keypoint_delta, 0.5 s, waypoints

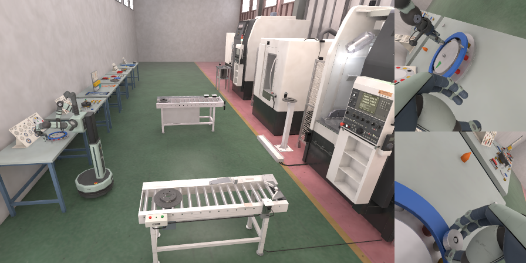R -1991 1401 3093, 0 100 1, -25 -1 97, 21, tips 8 23 104, 21 56 106, 4 56 105, -8 36 47. L -1951 1336 2651, 0 100 0, 13 0 -99, 35, tips 12 -16 104, 20 -63 105, 5 -63 105, -8 -34 55. Base. Camera 2307, 1 41 91, 100 -1 0

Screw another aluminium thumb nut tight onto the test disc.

R501499500501501515500501484t515528489i496484495m501487494r500499501 L500500500500500500500500500t500501500i500500499m500500499r500500500 B500501500
